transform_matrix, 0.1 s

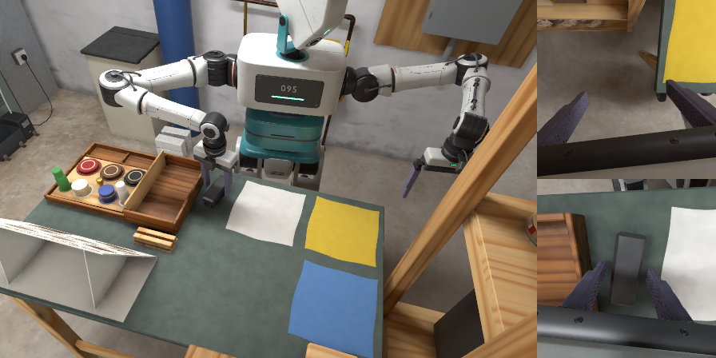R 307 -199 41, 0 0 -100, 33 94 0, 68. L 341 451 152, 0 0 -100, 0 -100 0, 128. Base. Camera 1053 -19 898, -69 -1 -73, -9 99 7
right matrix: -0.943 0.334 -0.003 0.307 0.334 0.943 -0.002 -0.199 0.002 -0.003 -1.000 0.041; gripper: 0.068
left matrix: 1.000 0.001 0.001 0.341 0.001 -1.000 0.001 0.451 0.001 -0.001 -1.000 0.152; gripper: 0.128
base: 0.000 0.000 0.000

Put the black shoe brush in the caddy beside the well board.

right matrix: -0.942 0.335 -0.002 0.307 0.335 0.942 -0.002 -0.199 0.001 -0.002 -1.000 0.037
left matrix: 1.000 0.001 0.001 0.341 0.001 -1.000 0.001 0.452 0.001 -0.001 -1.000 0.152
